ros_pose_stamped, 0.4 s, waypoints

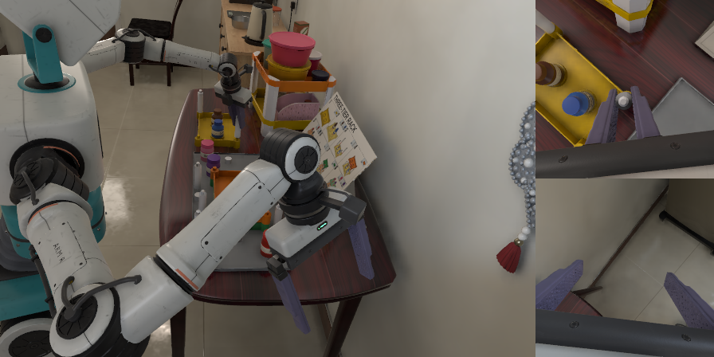R 427 -546 1110, 33 -26 -91, -94 -22 -27, 128. L 660 396 881, 29 17 -94, 51 -86 1, 21. Base. Camera 94 -864 1626, 41 71 -58, 90 -42 12
right_pose: {position: {x: 0.4269, y: -0.5457, z: 1.1096}, orientation: {x: -0.752, y: 0.623, z: -0.216, w: 0.003}}
right_gripper: {position: 0.1280}
left_pose: {position: {x: 0.6604, y: 0.3963, z: 0.8810}, orientation: {x: -0.950, y: -0.261, z: -0.167, w: 0.043}}
left_gripper: {position: 0.0208}
base: {forward: 0.0000, left: 0.0000, turn_left: 0.000}

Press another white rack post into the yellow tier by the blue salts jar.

right_pose: {position: {x: 0.4269, y: -0.5458, z: 1.1094}, orientation: {x: -0.752, y: 0.623, z: -0.216, w: 0.003}}
left_pose: {position: {x: 0.6605, y: 0.3963, z: 0.8709}, orientation: {x: -0.950, y: -0.261, z: -0.167, w: 0.043}}
left_gripper: {position: 0.0095}
base: {forward: 0.0002, left: 0.0000, turn_left: 0.000}
